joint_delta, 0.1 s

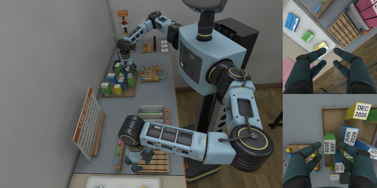R joints 98 93 -110 123 -97 80 -128, 360 -384 930, 0 0 -100, 93 -37 0, 41, tips 19 -29 131, 19 29 131, -19 29 131, -19 -29 131. L joints 99 63 -97 100 -85 91 -119, 479 307 1017, 0 0 -100, -92 -40 0, 17, tips 19 16 131, 19 -16 131, -19 -17 131, -19 16 131. Torso joints 723. Base. Camera 490 596 1656, -14 -70 -70, -95 30 -12

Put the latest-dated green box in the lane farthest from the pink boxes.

R482493486493485472505498t500503500i500498501m500497500r500503500 L500500500500500500500501t500500500i500500500m500501500r500499500 B500500500
